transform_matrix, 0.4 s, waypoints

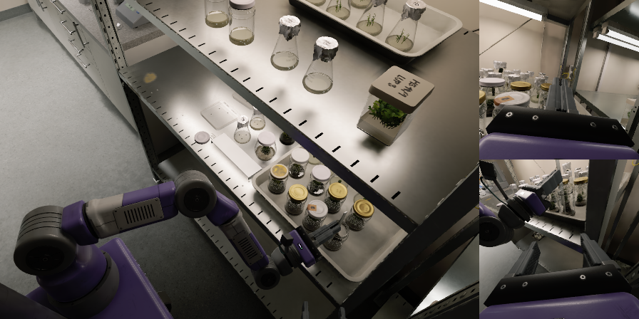R 451 -295 67, 71 64 -31, 67 -74 -1, 80. L 611 -173 139, 94 -20 28, -21 -98 0, 4. Camera 161 -309 952, 39 47 -79, 77 -64 1
right matrix: 0.238 0.668 0.705 0.451 0.206 -0.744 0.635 -0.295 0.949 -0.006 -0.314 0.067; gripper: 0.080
left matrix: -0.279 -0.206 0.938 0.611 0.054 -0.979 -0.199 -0.173 0.959 -0.004 0.284 0.139; gripper: 0.004

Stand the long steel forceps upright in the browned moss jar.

right matrix: 0.238 0.668 0.705 0.451 0.205 -0.744 0.635 -0.295 0.949 -0.006 -0.314 0.067
left matrix: -0.273 -0.206 0.940 0.609 0.054 -0.979 -0.199 -0.172 0.960 -0.004 0.278 0.138; gripper: 0.040
